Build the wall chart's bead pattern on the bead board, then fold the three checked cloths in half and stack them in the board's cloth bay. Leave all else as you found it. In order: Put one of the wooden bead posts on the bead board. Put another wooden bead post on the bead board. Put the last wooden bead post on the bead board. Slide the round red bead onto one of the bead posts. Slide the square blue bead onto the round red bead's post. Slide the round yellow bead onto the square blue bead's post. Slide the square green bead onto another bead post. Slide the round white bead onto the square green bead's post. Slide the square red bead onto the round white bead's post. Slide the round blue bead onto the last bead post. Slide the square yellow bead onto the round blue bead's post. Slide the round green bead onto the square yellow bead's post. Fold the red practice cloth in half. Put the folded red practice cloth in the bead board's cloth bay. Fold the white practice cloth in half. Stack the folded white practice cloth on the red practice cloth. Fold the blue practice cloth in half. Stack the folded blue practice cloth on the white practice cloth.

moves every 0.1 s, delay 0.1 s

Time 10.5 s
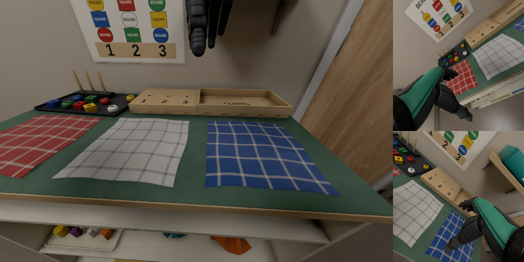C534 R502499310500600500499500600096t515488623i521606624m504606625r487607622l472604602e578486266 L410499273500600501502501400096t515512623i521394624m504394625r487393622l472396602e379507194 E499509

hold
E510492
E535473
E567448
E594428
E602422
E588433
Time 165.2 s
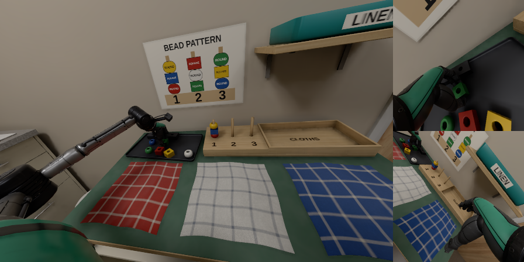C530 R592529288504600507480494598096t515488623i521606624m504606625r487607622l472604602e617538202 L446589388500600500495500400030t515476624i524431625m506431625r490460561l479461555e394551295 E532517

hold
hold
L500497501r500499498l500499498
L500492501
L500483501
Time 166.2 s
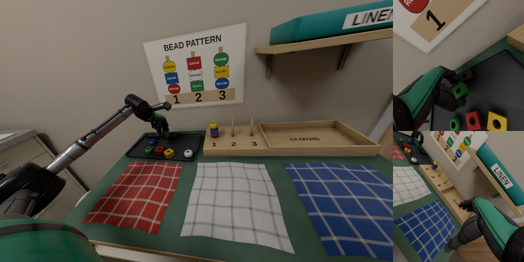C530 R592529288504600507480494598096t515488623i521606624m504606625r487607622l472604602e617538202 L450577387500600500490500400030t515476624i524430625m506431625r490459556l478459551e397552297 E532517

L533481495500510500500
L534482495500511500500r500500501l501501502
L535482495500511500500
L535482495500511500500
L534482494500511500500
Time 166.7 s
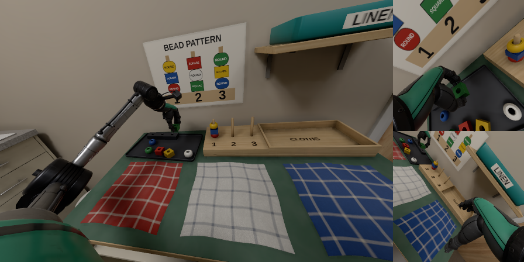C530 R592529288504600507480494598096t515488623i521606624m504606625r487607622l472604602e617538202 L465568385500600500474500403031t515476624i523430626m506430625r490458558l479459553e407557305 E532517

L534482495500511500500
L534481495500511499500
L535482495500511499500
L534483494500511500500
L535485494500511500500
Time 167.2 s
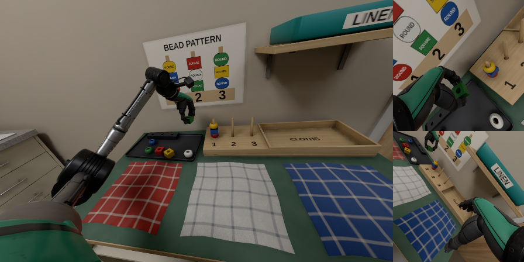C530 R592529288504600507480494598096t515488623i521606624m504606625r487607622l472604602e617538202 L482559383500600500456500410031t515476624i523430626m506430625r490458558l479459553e420557312 E532517

L536489495500510500500
L537493495500509500500
L538497494500509499500
L538499493500509499500
L538501493500509499500
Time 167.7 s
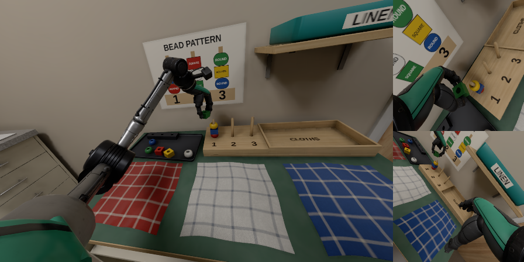C530 R592529288504600507480494598096t515488623i521606624m504606625r487607622l472604602e616538202 L503554379500600499439500421031t515476624i523430626m506430625r490458558l479459553e434555317 E532517

L538500494501509500500
L538501494501509500500
L537500494500509500500
L532500495500507500500e520493502
L526499496501506499500
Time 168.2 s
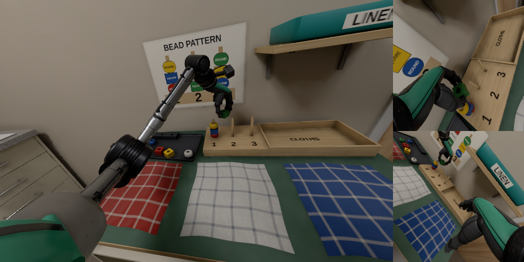C530 R592529288504600507480494598096t515488623i521606624m504606625r487607622l472604602e616538202 L522555377500600499428499431031t515476624i523430626m506430625r490458558l479459553e447553319 E532517

L518500497501504499500i500503499m500503498r500500501
L512500498500503499500
L506500499
L502500499500501500500
hold
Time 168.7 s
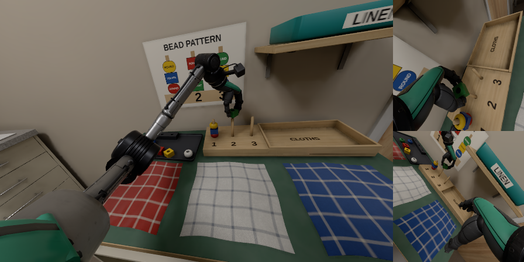C530 R592529287504600507480494598096t515488623i521606624m504606625r487607622l472604602e616538202 L529555376500600500424500435031t515476624i524430625m506431624r490458559l479460553e453551320 E532517

hold
L500500499
L500501499
L500503499
L499504499
L499505500
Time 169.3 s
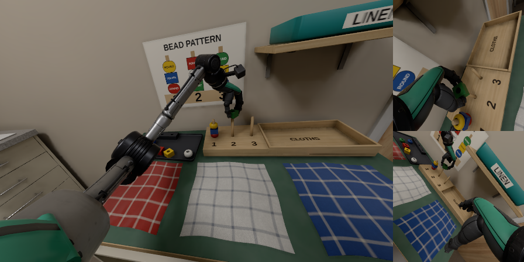C530 R592529287504600507480494598096t515488623i521606624m504606625r487607622l472604602e616538202 L529556375500600500424500436031t515476624i524430625m506431624r490458559l479460553e452552319 E532517

L500504500
L500505500
L500505499
L499506499
L500507500
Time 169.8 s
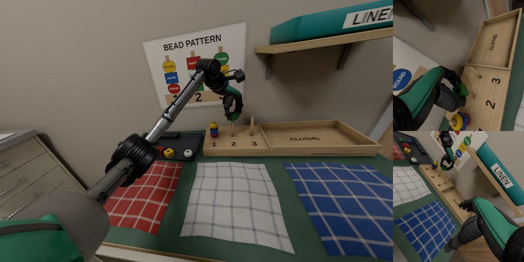C530 R592529287504600507480494598096t515488623i521606624m504606625r487607622l472604602e616538202 L529558375500600500424500436031t515476624i524430625m506431624r490458559l479460553e452553319 E532517

L500509500
L500510500
L499511500
L499513500
L500514500
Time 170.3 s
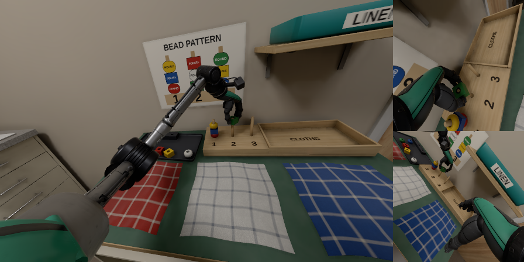C530 R592529287504600507480494598096t515488623i521606624m504606625r487607622l472604602e616538202 L529564375500600500424500435031t515476624i524430625m506431624r490458559l479460553e450556319 E532517

L500515499
L500516499
L500515500
L500515500
L500514499
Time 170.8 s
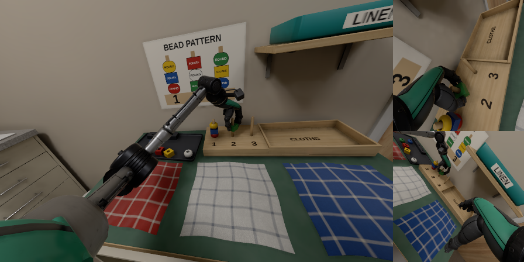C530 R592529287504600507480494598096t515488623i521606624m504606625r487607622l472604602e617538202 L529571375500600500424500435031t515476624i524430625m506431624r490458559l479460553e449560318 E532517

L500512499
L500509500
L499505500
hold
L500500500
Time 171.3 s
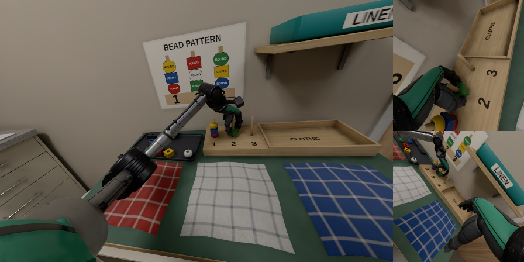C530 R592529287504600507480494598096t515488623i521606624m504606625r487607622l472604602e617538202 L529576375500600500424500435031t515476624i524430625m506431624r490458559l479460553e447563317 E532517

hold
Lt500496499i500502500m500501500
Lt500499500i500501500
Lt500501500i500499500m500499500
Lt500501500i500499500m500499500
Lt500502500i500498500m500498500
Lt500502500i500497500m500497500
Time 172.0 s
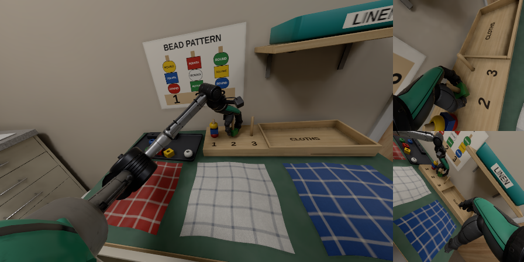C530 R592529287504600507480494598096t515488623i521606624m504606625r487607622l472604602e617538202 L529576375500600500424500435033t515478624i524430625m506430625r490458559l479460553e447563317 E532517

Lt500505500i500494500m500495500r500500501l500500501
Lt500505500m500495500r500502503
Lr500502504l500501502
Lr500502504
Lm500499501r500501503l500500502
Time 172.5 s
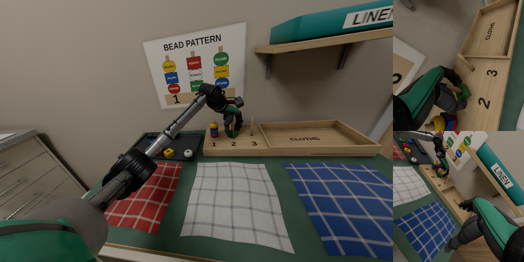C530 R592529287504600507480494598096t515488623i521606624m504606625r487607622l472604602e617538202 L529576375500600500424500435044t515482624i524424625m506424625r490459561l478460554e448563317 E532517

Lr500500502l500500502
Lr500500502
Ll500500502
hold
Lr500500501l500500502
hold
L500499499l501500501
L500495499l501501501
L499489500
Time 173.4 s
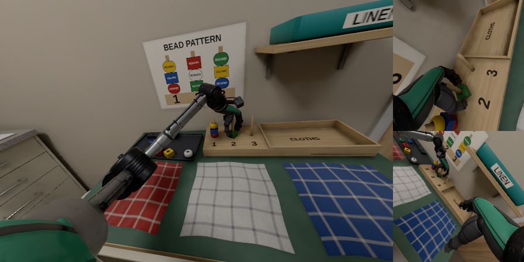C530 R592529287504600507480494598096t515488623i521606624m504606625r487607622l472604602e617538202 L529576375500600500424500435046t515484624i524423625m506423626r490460566l478460559e447563317 E532517

L500481500
L500475500
L500467500
L499462499
L493464498500498500500
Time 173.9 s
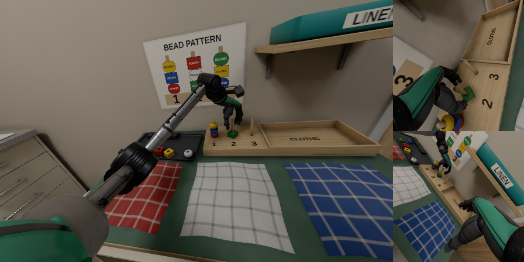C530 R592529287504600507480494598096t515488623i521606624m504606625r487607622l472604602e617538202 L529567375500600500424500436046t515484624i524423625m506423626r490460566l479461560e450558318 E532517

L485471496500495500500
L474483493500491500500
L465492490500488500500
L459498489500486500500e464505496
L457499489499485501500
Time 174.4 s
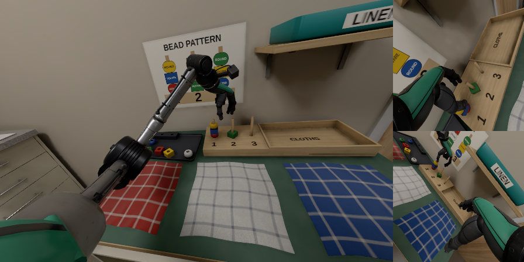C530 R592529287504600507480494598096t515488623i521606624m504606625r487607622l472604602e616538202 L520554372501600500431501427046t515484624i524423625m506423626r490460566l479461560e444555319 E532517

L457500488499485501500
L458501488499486500500
L459503488500486500500
L461506489499486501500
L465515490499486501500
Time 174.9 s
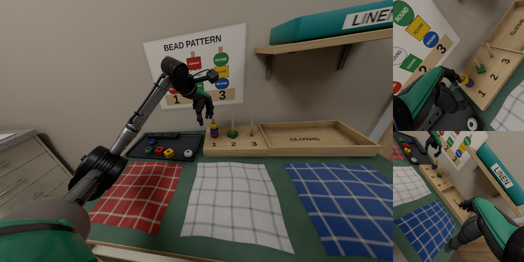C530 R592529288504600507480494598096t515488623i521606624m504606625r487607622l472604602e617538202 L499555367501600501452501412046t515484624i524423625m506423626r490460566l479461560e426558315 E532517

L470523492499487500500
L474530493500487500500
L476532493500488501500
L480530494499490501500
L484524495499492500500
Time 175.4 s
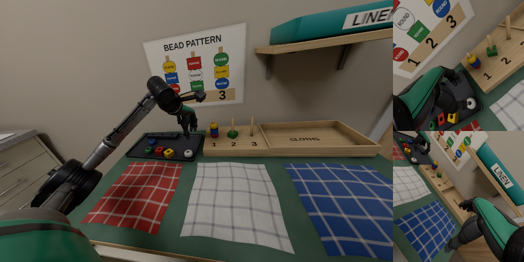C530 R592529288504600507480494598096t515488623i521606624m504606625r487607622l472604602e617538202 L484567362500600501473501404046t515484624i524423625m506423626r490460566l479461560e410560306 E532517

L489518496500494500500
L492512497500496500500
L495506499
hold
hold
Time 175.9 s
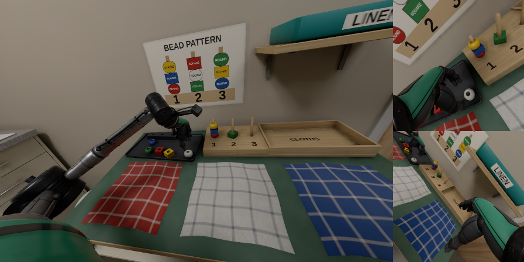C530 R592529288504600507480494598096t515488623i521606624m504606625r487607622l472604602e617538202 L478575361500600500483500402046t515484624i524423625m506423626r490460566l479461560e403559301 E532517

hold
L500504500
L500509500
L500516500500499500500
L500520500
L500523500e494499495
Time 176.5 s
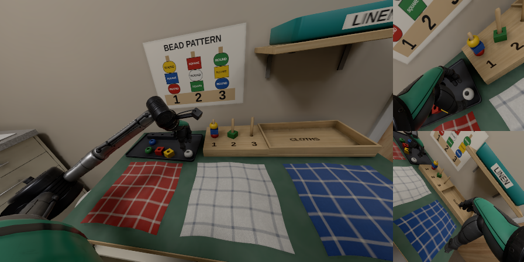C530 R592529288504600507480494598096t515488623i521606624m504606625r487607622l472604602e617538202 L478579361500600500483500401046t515484624i524423625m506423626r490460566l479461560e402560300 E532517

L500522500
L500518499
L500512499
L500507499
L500507500
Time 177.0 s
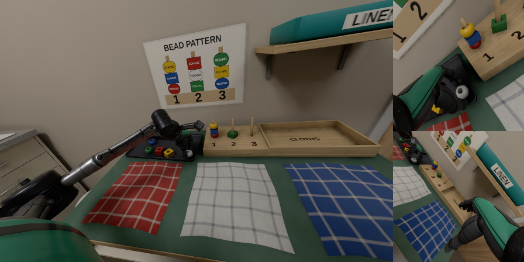C530 R592529287504600507480494598096t515488623i521606624m504606625r487607622l472604602e617538202 L478587361501600500483500401046t515483624i524423625m506423626r490460566l479461560e400560298 E532517

hold
hold
Lt500498501i500503500m500503500
Lt500496501i500505500m500506500
Li500505500
